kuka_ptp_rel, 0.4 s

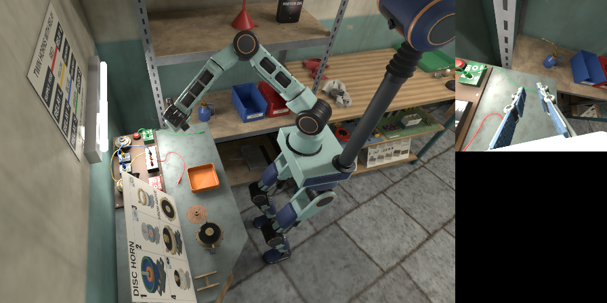R joints 46 54 50 98 96 -80 99, 510 -279 130, -9 -64 -76, -84 -36 41, 30. Torso joints 390. Base. Camera 532 658 1017, -17 -63 -76, -98 22 4

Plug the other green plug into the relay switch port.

PTP_REL {A1 -3.57, A2 5.66, A3 -3.44, A4 -13.27, A5 9.17, A6 -9.38, A7 21.45}
SET_torso({t1 -1.0})
